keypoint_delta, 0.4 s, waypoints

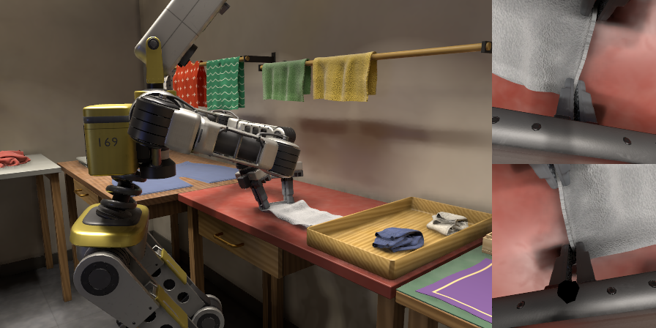R 50 348 1184, 36 93 1, 56 -21 -80, 8. L 131 350 1238, 5 97 -22, -55 21 80, 4. Base. Camera 1130, 0 18 98, 100 2 0

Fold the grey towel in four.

R501480497501499492495501500 L505475499503499498497501506 B500500500
